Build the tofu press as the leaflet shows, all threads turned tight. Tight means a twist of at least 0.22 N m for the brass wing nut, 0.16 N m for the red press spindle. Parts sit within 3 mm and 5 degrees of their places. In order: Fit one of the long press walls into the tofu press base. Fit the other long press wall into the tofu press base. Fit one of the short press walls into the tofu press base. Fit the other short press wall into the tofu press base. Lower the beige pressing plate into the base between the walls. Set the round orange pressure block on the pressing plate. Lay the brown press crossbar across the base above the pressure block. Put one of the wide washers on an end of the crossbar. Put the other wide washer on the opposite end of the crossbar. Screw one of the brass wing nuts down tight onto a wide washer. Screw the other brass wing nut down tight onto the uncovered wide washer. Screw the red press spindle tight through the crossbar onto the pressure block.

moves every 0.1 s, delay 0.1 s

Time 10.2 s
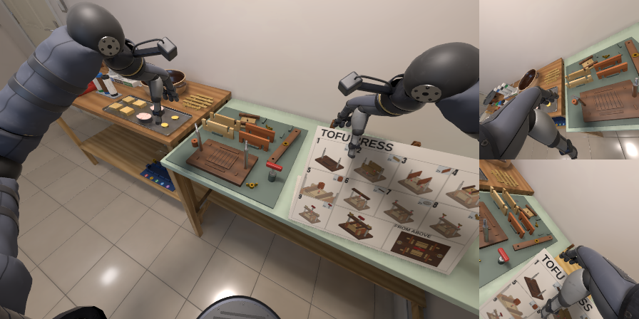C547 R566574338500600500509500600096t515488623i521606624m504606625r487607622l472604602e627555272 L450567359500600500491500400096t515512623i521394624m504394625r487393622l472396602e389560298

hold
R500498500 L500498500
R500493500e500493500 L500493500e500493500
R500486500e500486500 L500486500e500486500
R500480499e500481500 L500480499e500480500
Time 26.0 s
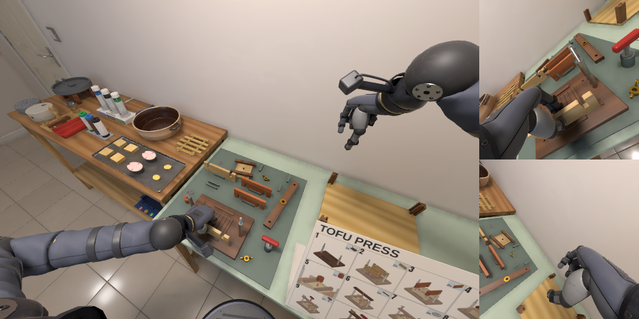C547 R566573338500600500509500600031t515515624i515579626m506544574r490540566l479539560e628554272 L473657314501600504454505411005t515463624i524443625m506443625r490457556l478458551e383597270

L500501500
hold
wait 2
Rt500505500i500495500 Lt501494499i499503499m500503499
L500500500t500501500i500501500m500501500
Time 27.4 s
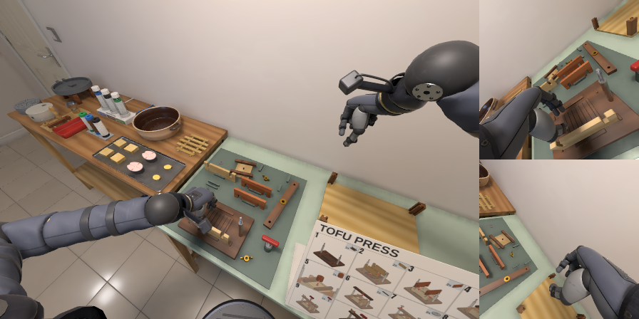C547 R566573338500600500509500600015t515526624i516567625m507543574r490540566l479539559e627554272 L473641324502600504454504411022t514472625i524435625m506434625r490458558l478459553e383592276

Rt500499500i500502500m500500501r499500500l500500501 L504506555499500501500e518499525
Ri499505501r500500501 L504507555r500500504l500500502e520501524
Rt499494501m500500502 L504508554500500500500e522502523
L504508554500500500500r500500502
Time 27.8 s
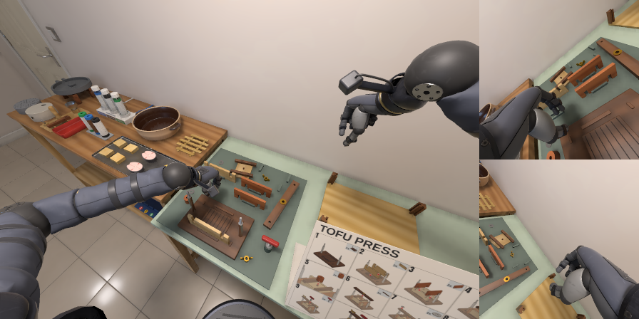C547 R566573338500600500509500600014t515526624i515568625m507543574r490540566l478539560e627554272 L474644348501600502454502411025t514473625i524433625m506433626r490460564l478460557e390591286

L504508554499500500500l501500501
L504508554r500500501
L504508552l500500501
L503509548500500501500
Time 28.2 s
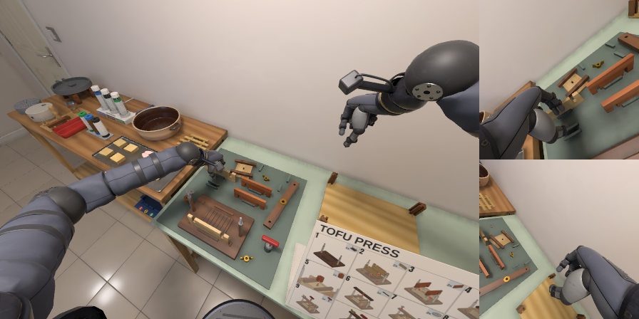C547 R566573338500600500509500600016t515524624i515569625m506543574r490540566l478539560e627554272 L476647371501600500454500411025t514473625i524433625m506433626r490460566l479460558e401591296

L502512535l500501501
L502515521
L500512509
hold
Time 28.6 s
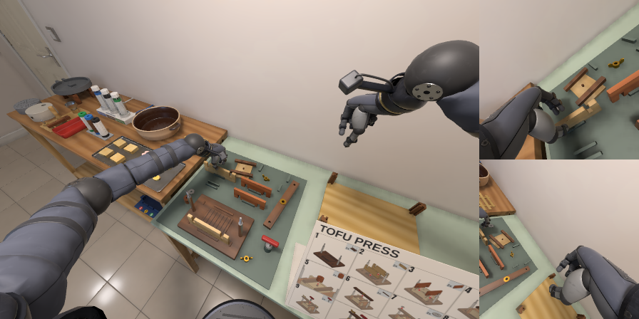C547 R566574338500600500509500600016t515524624i515569625m506543574r490540566l478539560e627554272 L477652384500600499454499411025t514473625i524433625m506433626r490460566l478461559e412592303

hold
hold
hold
hold
L500500500
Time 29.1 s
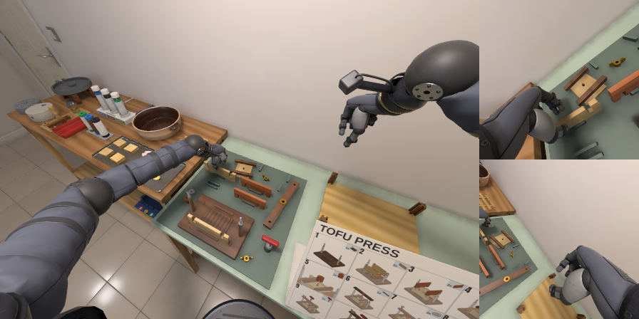C547 R566573338500600500509500600016t515524624i515569625m506543574r490540566l478539560e627554272 L477653384500600500454500411025t514473625i524433625m506433626r490460566l478461559e413592303

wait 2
L500509500
L500517500t501495500i500504500m500505500
L500520500t501494500i500505500
L499516500t500494500m500506500e504503500
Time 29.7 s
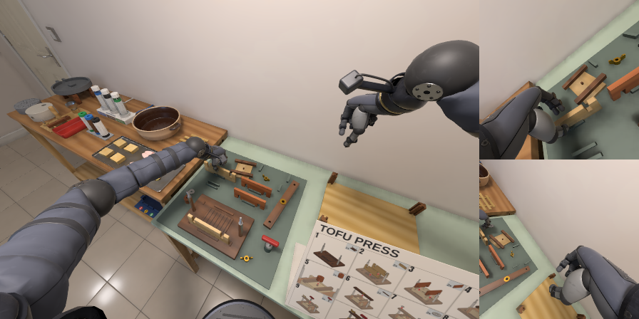C547 R566573338500600500509500600016t515524624i515569625m506543574r490540566l478539560e627554272 L477656385500600500454500411024t515473625i524434625m506434626r490460566l478461559e414594303

L499509500t500494500i500505500m500506500
L500503500t500495500i500505500m500506500
Lt500495500i500505500m500506500
Lt500498500i500505500m500506500
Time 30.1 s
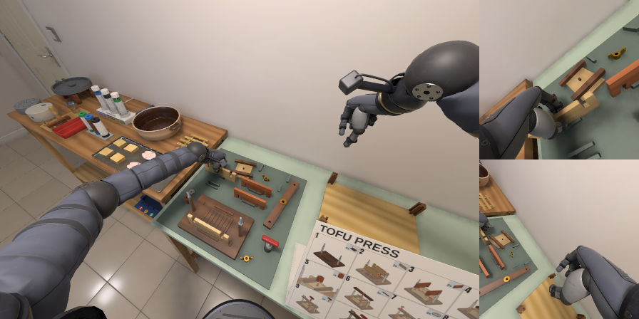C547 R566574338500600500509500600016t515524624i515569625m506543574r490540566l478539560e627554272 L476661385500600500454500411010t515465625i524440625m506441626r490460566l478461559e416595303

Lt500499499i500505500m500501499
Li500506500
Lt501491498i499501499m500504498
Lt501487496i499502498m500506498r500500498l501500498
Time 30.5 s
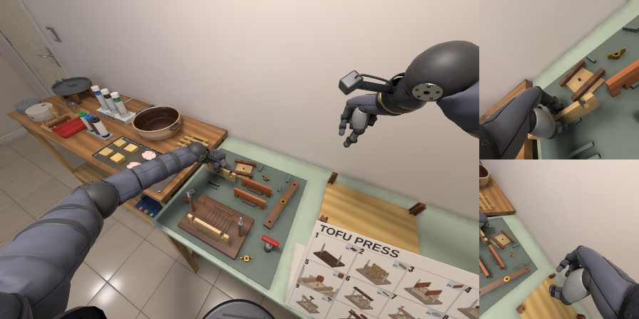C547 R566574338500600500509500600016t515524624i515569625m506543574r490540566l478539560e627554272 L477661385500600500454500411008t515467625i524444626m506443626r490460566l478461559e416595303

L500497499t502483495i498504497m500508497r500500497
L500484499l501499497
L500468499t501486496i499506498r500500497
L500456495r500500497l501500498
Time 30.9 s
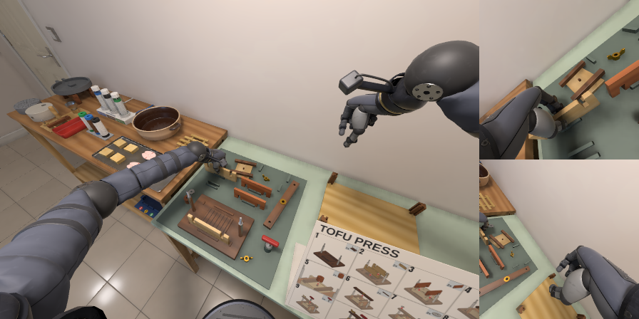C547 R566574338500600500509500600016t515524624i515569625m506543574r490540566l478539560e627554272 L477658384500600500454500411005t515464625i523443625m507444626r490460564l479461557e415594303

L501453487l500500498
L503465471r500500497l500500498
L506483456500500501500e476496488
L507500448r500499497l500499498e478502485
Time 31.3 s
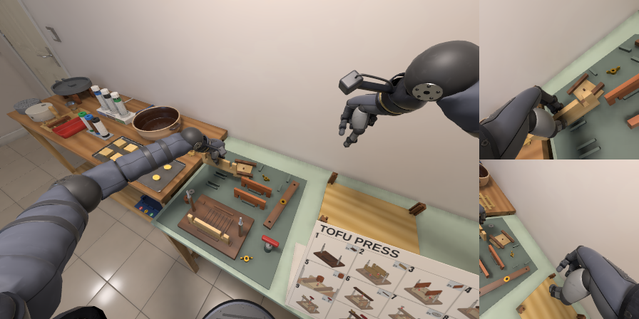C547 R566574338500600500509500600016t515524624i515569625m506543574r490540566l478539560e627554272 L477641378500600501454500411005t515464625i524443625m507444626r490460561l479460555e407589302

L507509446500501501500
L507513446
L507513447500500501500m499508496r500499498l500499498
L506513449
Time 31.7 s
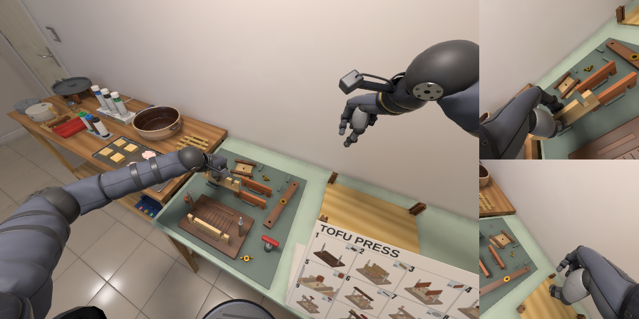C547 R566573338500600500509500600016t515524624i515569625m506543574r490540566l478539560e627554272 L480643356498600501453501412005t515464625i524443625m507444626r490459558l479459553e399591295

L506514454500500501500
L505518466r499499499
L503521479
L501514491
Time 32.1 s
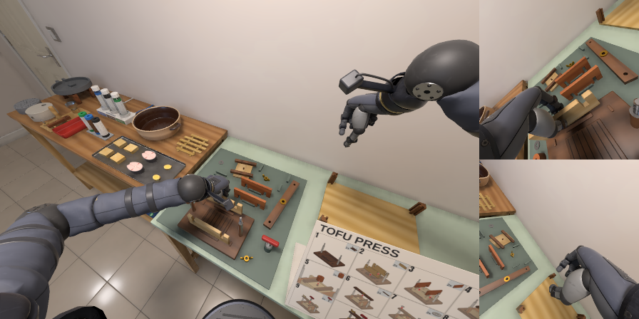C547 R566573338500600500509500600016t515524624i515569625m506543574r490540566l478539560e627554272 L483649337497600502454501411005t515464625i524443625m507444626r490458556l478458551e396597288

L500505498
hold
hold
hold
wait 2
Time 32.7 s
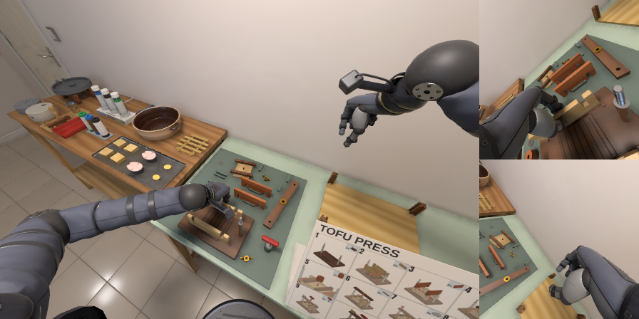C547 R566573338500600500509500600016t515524624i515569625m506543574r490540566l478539560e627554272 L483653334497600502453500411005t515464625i524443625m507444626r490458556l478458551e396599286

L500501500500501500500
L499503499502503501500e498496501
L498504499502503501500
L499505499
L500505499
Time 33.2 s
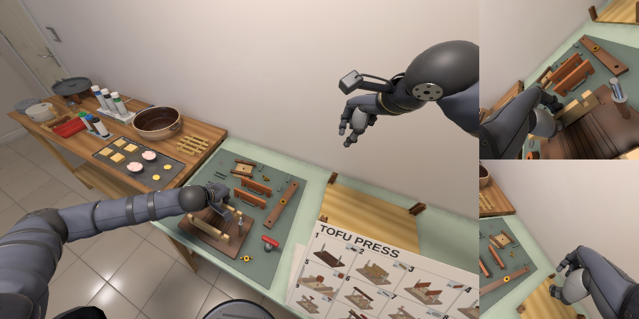C547 R566574338500600500509500600016t515524624i515569625m506543574r490540566l478539560e627554272 L483655334496600504451501413005t515464625i524443625m507444626r490458556l478458551e396598286

L502503498
L502501499t500487496m499509496r500499500
L500501500500500499500
L499502500499500498500
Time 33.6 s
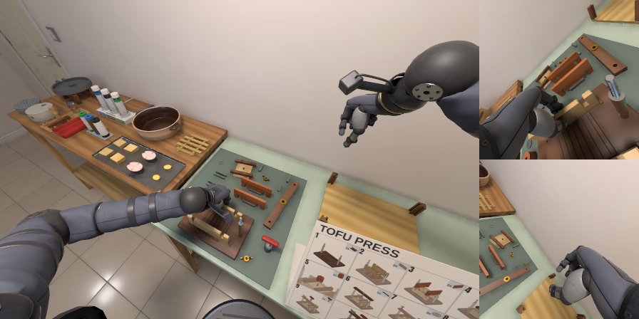C547 R566574338500600500509500600016t515524624i515569625m506543574r490540566l478539560e627554272 L483656334496600504451501413005t515464625i524443625m507444626r490458556l478458551e396599286

L498504500499500498500
L499503501499500498500
hold
hold
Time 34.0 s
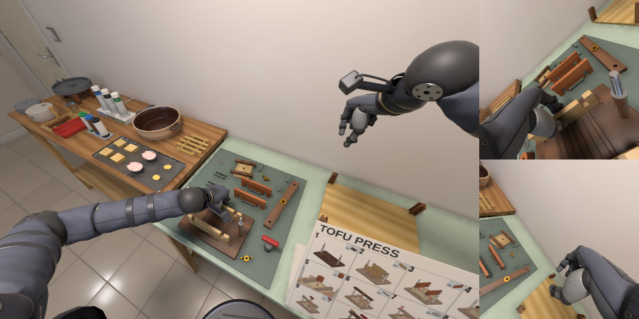C547 R566573338500600500509500600016t515524624i515569625m506543574r490540566l478539560e627554272 L483657334499600502451502413005t515464625i524444625m507444626r490457556l478458551e395599285

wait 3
Lt500493498i500502499m499505498
Lt499500500i500501500m500501500
L500500500t500502500i500498500m500498500
L500497500t500503500i500497500m500497500
L500482500t500503500i500496500m500496500
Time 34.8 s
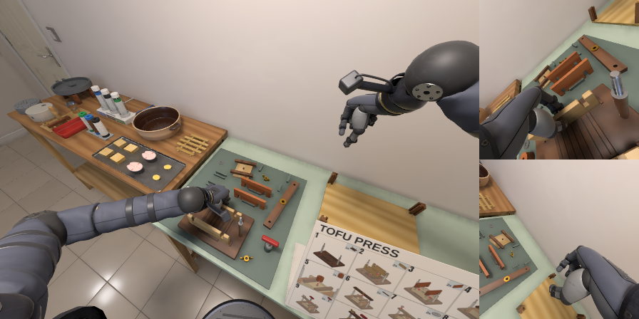C547 R566574338500600500509500600016t515524624i515569625m506543574r490540566l478539560e627554272 L483657334499600502451501413008t515466625i524443626m507444626r490457556l478458551e395599285

L503468501501500501500t500499500i499500500m500501500
L517465506502500504500t500506500i500493500m500492500r500501502l500501501
L532473512503499507500t500507499i500493500m500491499r500503504l500501503
L543490517505499511500t500506499r500502506l501503504
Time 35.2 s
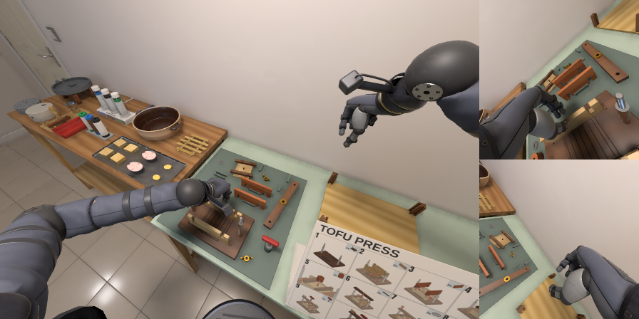C547 R567573338500600500509500600016t515524624i515569625m506543574r490540566l478539560e628554272 L486646336497600504451502413013t515468625i523440625m507441626r490457556l478459551e397596289

L548506519506499512500m499496500r500501504l501501505e562509530
L548514518506498512500r500500502e563507524
L542515516506498511500r500500502l500500503
L530517511504499508500m500501500r500500502
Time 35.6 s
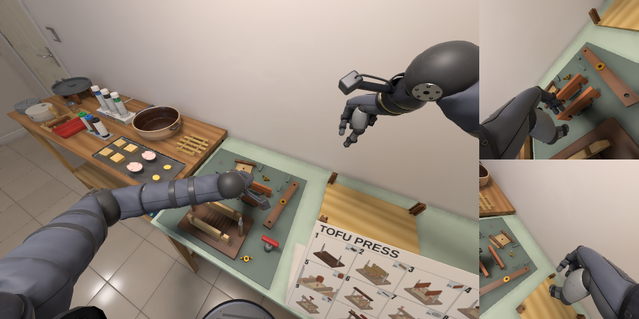C547 R566574338500600500509500600016t515524624i515569625m506543574r490540566l478539560e627554271 L504646343481598510453500412026t515474624i524433625m506432625r490460562l479461556e421600302

L518518506503500504500r500500502l500500502
L507512503r500500502
L502505500501500500500r500500502l501500502
Lr500500502
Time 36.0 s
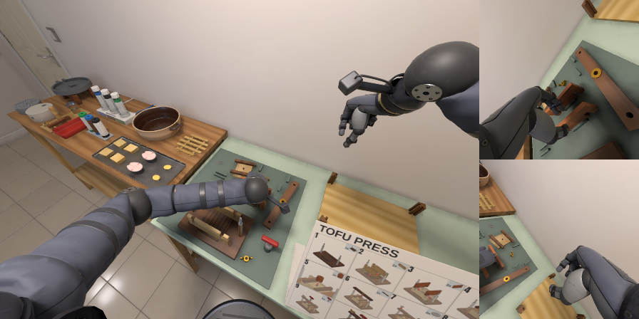C547 R566574338500600500509500600016t515524624i515569625m506543574r490540566l478539560e627554272 L513653347473595514453500412026t515474624i524433625m506433625r490460564l478461559e435602304

hold
L500499500
hold
hold
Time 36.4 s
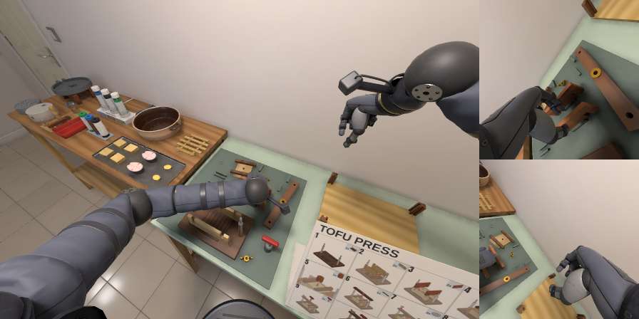C547 R566574338500600500509500600016t515524624i515569625m506543574r490540566l478539560e627554272 L513653347473595515454500411026t515474624i524433625m506433625r490460566l479461560e435603304

hold
L499509500
L498517500499501501500t500496500i500505500m500505500
L499519500t500495500
L500516501500500500500t500495500i500505500m500505500
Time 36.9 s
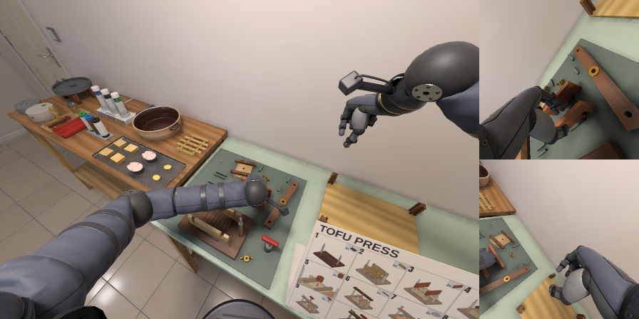C547 R566574338500600500509500600016t515524624i515569625m506543574r490540566l478539560e627554272 L512657347472595514453499412022t515472624i524435626m506435626r490460566l479461560e435604302

L500510500t500496500i500506500m500506500
Lt500496500i500505500m500505500
Lt500496500i500506500m500506500
Lt500496500i500506500m500506500
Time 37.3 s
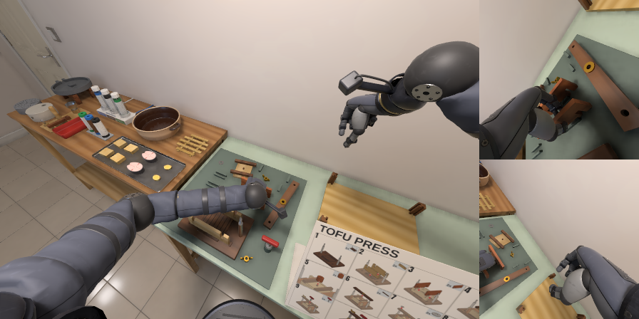C547 R566574338500600500509500600016t515524624i515569625m506543574r490540566l478539560e627554272 L512661348472595514453499412010t515467624i524442626m506442626r490460566l479461560e436605302

Lt500495500i500506500m500506500
Lt500497499i499502499m500501499
Lt501491497i499502498m500502498r500500498l500500498
Lt501487496i498504498m499504497r500500497l500500497
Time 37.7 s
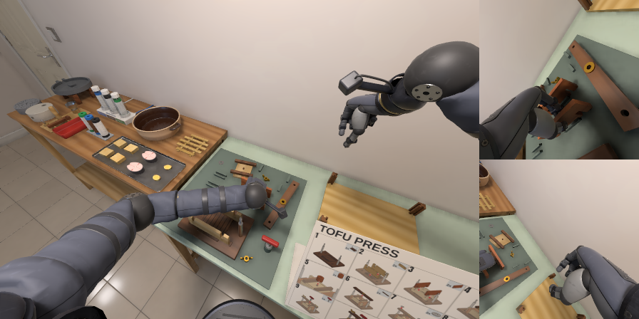C547 R566574338500600500509500600016t515524624i515569625m506543574r490540566l478539560e627554272 L512661348472595514453500412007t515467625i524445626m506445626r490460566l479461560e435605302

L500498499t501488496i499505498m499505497
L500485499t501488496i499507498m499506497r500500497l501500497
L499469500r500500497e495487510
L495457499l501499497e491482512
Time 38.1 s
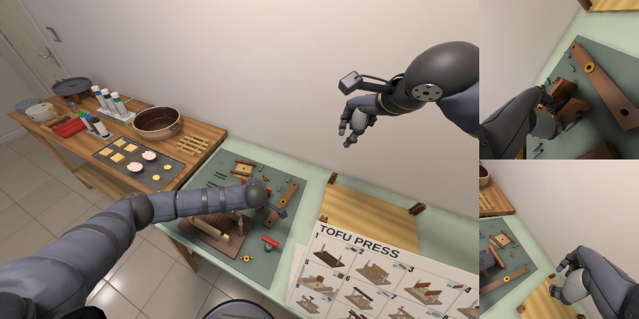C547 R566574338500600500509500600016t515524624i515569625m506543574r490540566l478539560e627554272 L512658347472595514453500412006t515465624i524444626m506444625r490460563l479461557e435605302

L490454497500502500500r500500497e486482510
L484463494500510500500
L480477492500519500500r500499497l500500498
L476487491500525500500
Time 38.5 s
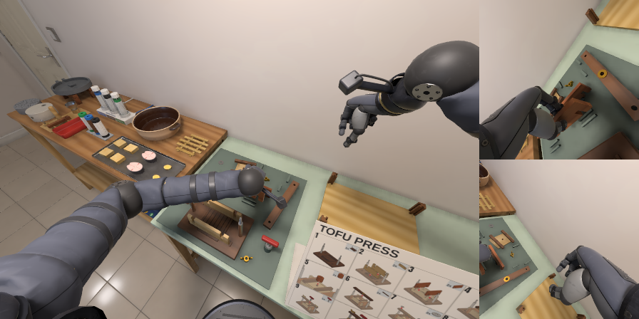C547 R566574338500600500509500600016t515524624i515569625m506543574r490540566l478539560e627554272 L508641346473595516448500415006t515465624i524445626m506444625r490460560l479460554e428597306

L474493490499528500500
L471497489499529500500r500499498l500499499
L469499488500528500500
L468501488500528500500
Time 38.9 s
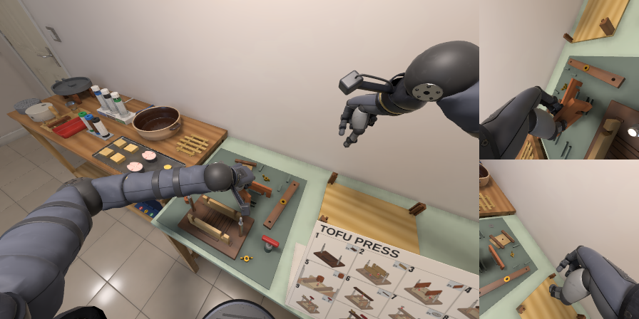C547 R566574338500600500509500600016t515524624i515569625m506543574r490540566l478539560e628554272 L498637342482595525419500442006t515465624i524445626m506444625r490459557l479460552e408590302

L468501488500529500500r499499499l500499499e459471482
L468502488499529500500
L468502488499529500500
L467501489499528500500
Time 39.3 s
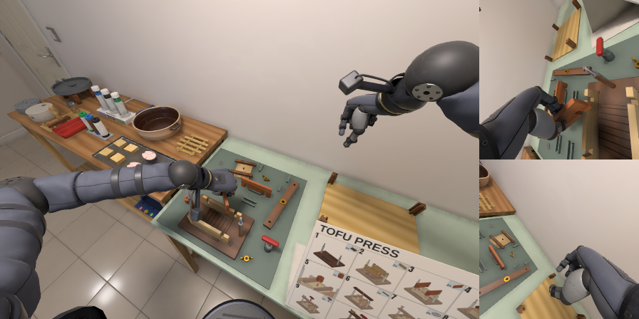C547 R566574338500600500509500600016t515524624i515569625m506543574r490540566l478539560e628554272 L485637337493595531402499481006t515465624i524445626m506444625r490458556l478458551e390579294

L467501490499528500500
L467501490499528500500
L469502490500528500500
L474505491500525500500
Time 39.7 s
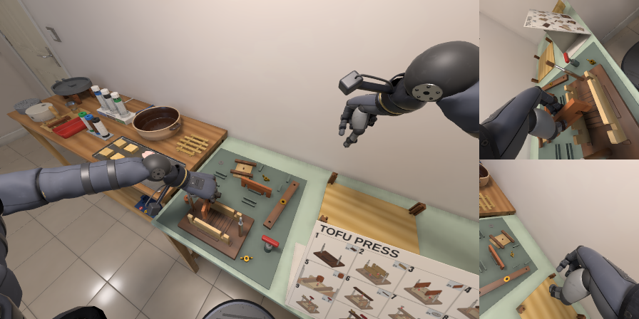C547 R566574338500600500509500600016t515524624i515569625m506543574r490540566l478539560e627554272 L472638332506595530403499522006t515465624i524445626m506444625r490458556l478458551e380571286

L480508493499519500500
L489506497499511500500
L496502499
hold
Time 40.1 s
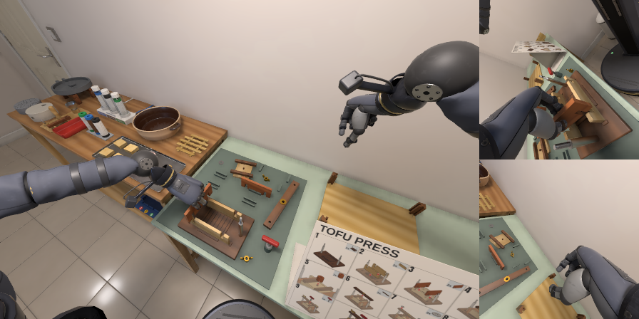C547 R566574338500600500509500600016t515524624i515569625m506543574r490540566l478539560e628554272 L463640329515595527412500548006t515465624i524445626m506444625r490458556l478458551e378571282

hold
hold
hold
Li498507497r500499500
hold
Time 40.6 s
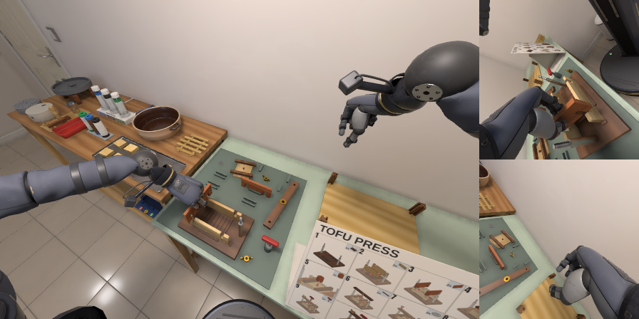C547 R566574338500600500509500600016t515524624i515569625m506543574r490540566l478539560e628554272 L463640328515595527413500549006t515465624i524445626m506444625r490458556l478458551e378571282

hold
L501501500
L501502500498499498500
L500502500
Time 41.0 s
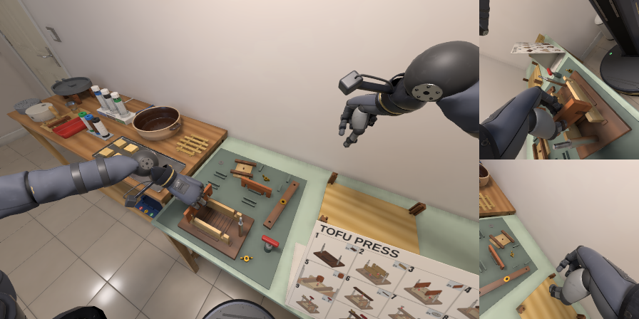C547 R566574338500600500509500600016t515524624i515569625m506543574r490540566l478539560e627554272 L463640329515595527413500549006t515465624i524445625m506444625r490457556l478458551e378571283

L500502500
L500503500
L500505500
L500505500
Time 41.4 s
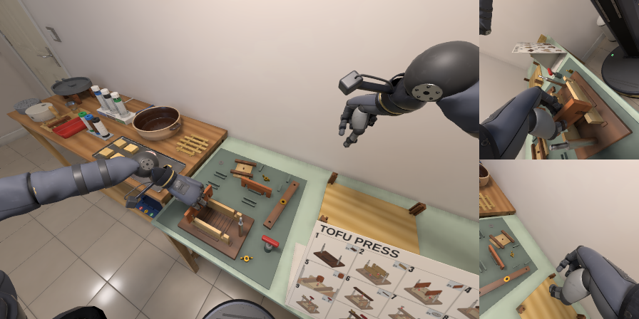C547 R566574338500600500509500600016t515524624i515569625m506543574r490540566l478539560e627554272 L463642328517595525412502548006t515465624i524445625m506444625r490457556l478458551e379572283

L500505500
L500505500
L500505500
L500505500
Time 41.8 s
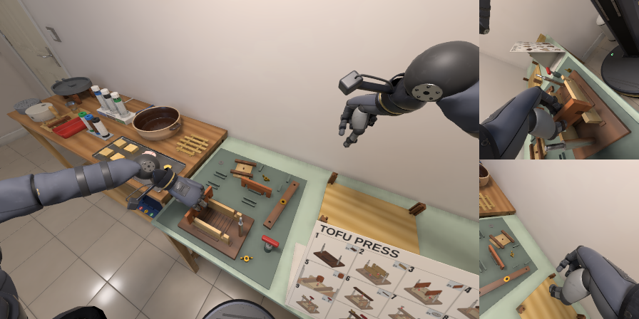C547 R566574338500600500509500600016t515524624i515569625m506543574r490540566l478539560e627554272 L463644329517595526412502548006t515465624i524445625m506444625r490457556l478458551e379573283

L500506500
L500506500
L500505499
L500505499
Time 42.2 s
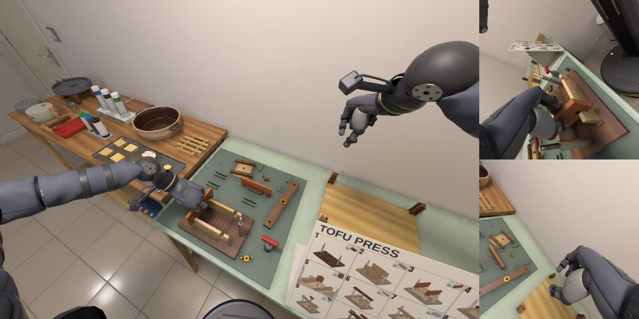C547 R566574338500600500509500600016t515524624i515569625m506543574r490540566l478539560e627554272 L463646329517595526412502548006t515465624i524445625m506444625r490457556l478458551e379574283

L500505500
L500505500
L500505500
L500505500
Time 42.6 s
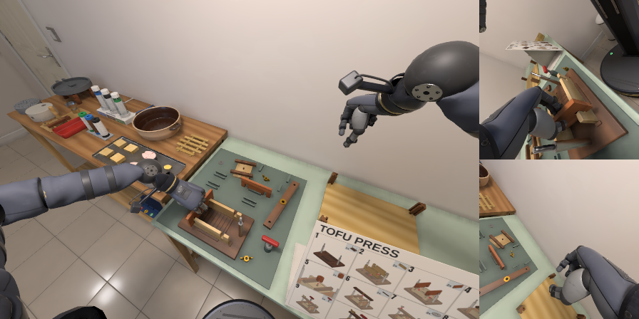C547 R566574338500600500509500600016t515524624i515569625m506543574r490540566l478539560e627554272 L463649329517595525412502548006t515465624i524445625m506444625r490457556l478458551e380575283

L500505500
L500506500
L500506500
L500505499
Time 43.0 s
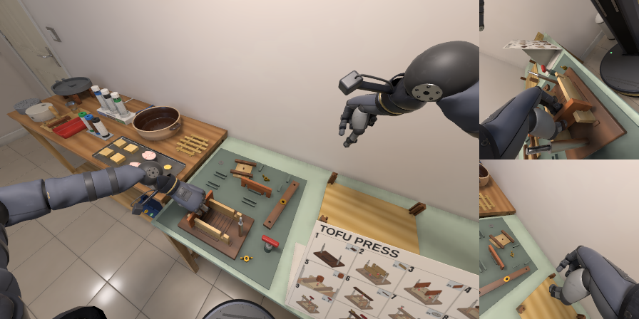C547 R566574338500600500509500600016t515524624i515569625m506543574r490540566l478539560e627554272 L463651329517595526412502548006t515465624i524445625m506444625r490457556l478458551e380576283

L500505499
L500505500
L500505500
L500505500
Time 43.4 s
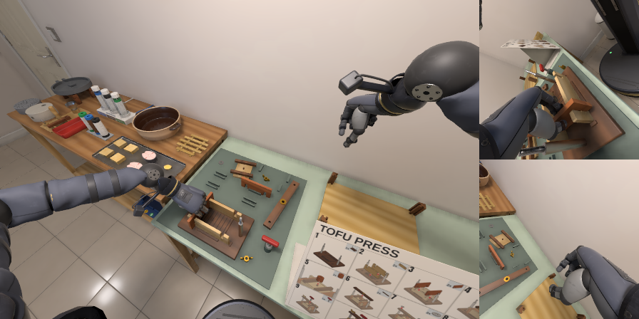C547 R566574338500600500509500600016t515524624i515569625m506543574r490540566l478539560e627554272 L463654329517595526412502548006t515465624i524445625m506444625r490457556l478458551e381577283

L500505500
L500505500
L500506500
L500504500
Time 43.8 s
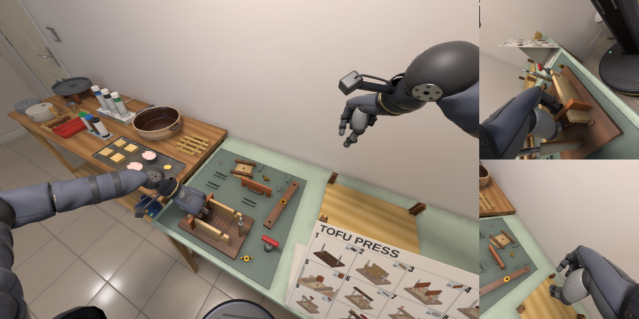C547 R566574338500600500509500600016t515524624i515569625m506543574r490540566l478539560e627554272 L463656329517595526412502548006t515465624i524445625m506444625r490457556l478458551e381579284

L500502500e500497502
L500500500e500500500
hold
hold
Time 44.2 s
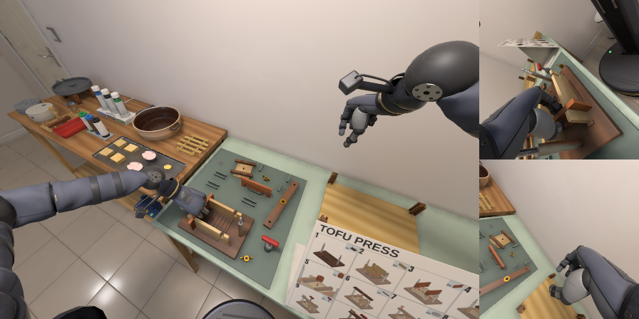C547 R566574338500600500509500600016t515524624i515569625m506543574r490540566l478539560e627554272 L464656329517595526412502548006t515465624i524445625m506444625r490457556l478458551e382579284

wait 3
Lt501493498i499504499m500503499
L500499500t500499500i500501500m500501500
Lt500501500i500499500m500499500
L500496500t500503500i500497500m500497500
L500480500t500503500i500496500m500496500
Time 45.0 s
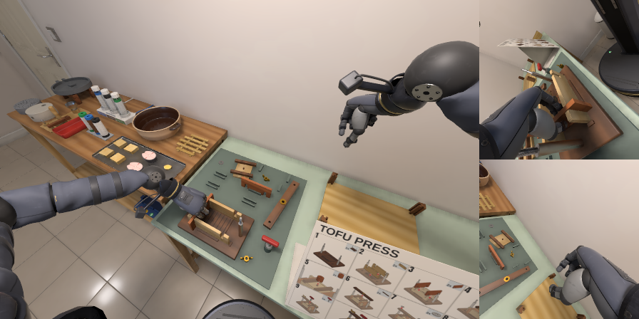C547 R566574338500600500509500600016t515524624i515569625m506543574r490540566l478539560e627554272 L464656329517595526412502548008t515467625i524444626m506443626r490457556l478458551e382579284

L500463500t500499500i500501500m500501500
L500451500t500506500i500492500m500493500r500501502l500501501
L502447501i500492500m500492500r500500504l500501503
L510451505500496500500i500491500r500501504l500501503e498481504
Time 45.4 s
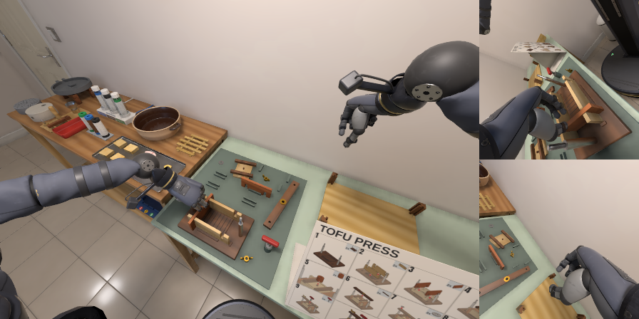C547 R566574338500600500509500600016t515524624i515569625m506543574r490540566l478539560e627554272 L464639329517595526412502548016t515470624i524439626m506439626r490458557l478459552e379574282

L518462510500490500500r500502506l501502506
L525479514500481500500r500502505
L530495516499474501500r500500503l500500503
L535505518499470501500r500500502l500500502
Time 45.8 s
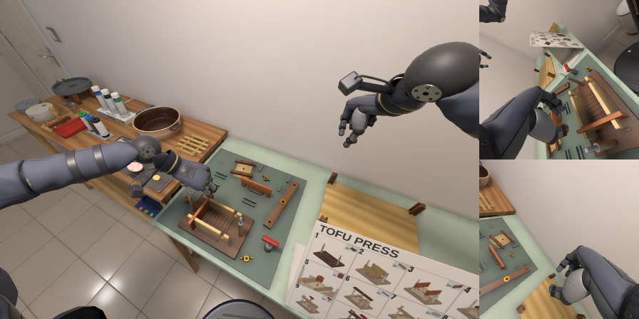C547 R566574338500600500509500600016t515524624i515569625m506543574r490540566l478539560e627554272 L471627333510595529404502529026t515474624i524433626m506433626r490460564l479461558e379568285

L538511520500470500500r500500502
L540513520501470500500
L540514521501469500500l501500501
L541513522501469500500
